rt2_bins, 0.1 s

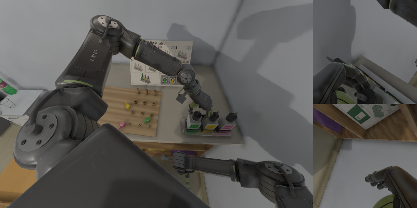R 241 -76 687, -36 -56 -75, 91 -4 -40, 96, tips 15 -12 123, 21 106 124, 4 106 125, -13 107 122, -28 104 102. L 434 66 941, -1 0 -100, -22 98 0, 42, tips 15 -18 124, 24 -76 125, 6 -76 125, -10 -40 65, -22 -40 58. Base. Head 37 53. Camera 82 47 1418, 47 36 -80, 61 -79 0

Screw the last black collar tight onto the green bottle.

0 128 128 128 128 128 128 0 128 128 128 128 128 128 128 128 128 128 128 128 128 128 128 128 128 128 128 128 145 142 128 128 128 128 128 128 128 128 128 128 128 128 128 128 128 128 128 128 128 128
